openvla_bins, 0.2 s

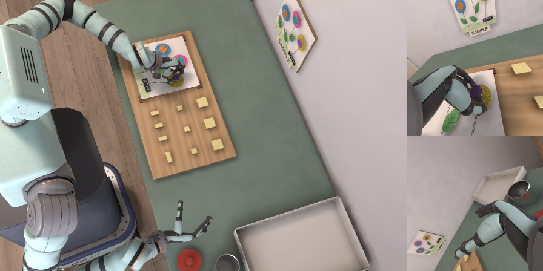R -25 219 1277, 41 -85 33, 81 51 29, 81, tips 13 -10 103, 18 89 104, 3 90 105. L -98 -205 1610, 22 63 74, -72 62 -31, 14, tips 14 -20 91, 14 -57 92, 5 -36 58. Base. Camera 1465, 9 -37 -92

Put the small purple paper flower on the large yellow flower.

128 128 128 128 128 128 255 128 128 128 128 128 128 128 128 128 128 128 128 132 122 131 34 128 128 128 128 128 128 128 128 128 128 128 128
